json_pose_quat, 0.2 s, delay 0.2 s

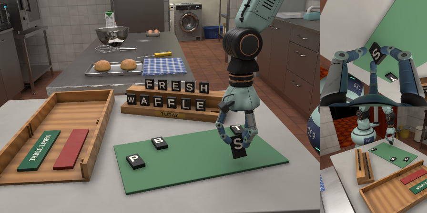R 374 125 88, -2 6 -100, 31 -95 -7, 38, tips 0 -26 147, 25 13 147, -24 13 147. Base. Camera 596 841 481, -2 -93 -37, -100 4 -4
{"arm": {"position": [0.374, 0.125, 0.088], "rotation": [0.032, -0.987, -0.158, 0.004], "gripper": 0.038, "thumb": [0.000, -0.026, 0.147], "index": [0.025, 0.013, 0.147], "middle": [-0.024, 0.013, 0.147]}, "base": [0.000, 0.000, 0.000]}

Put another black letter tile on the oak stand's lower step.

{"arm": {"position": [0.374, 0.123, 0.089], "rotation": [0.025, -0.987, -0.156, 0.006], "gripper": 0.023, "index": [0.020, 0.013, 0.146], "middle": [-0.019, 0.012, 0.145]}}
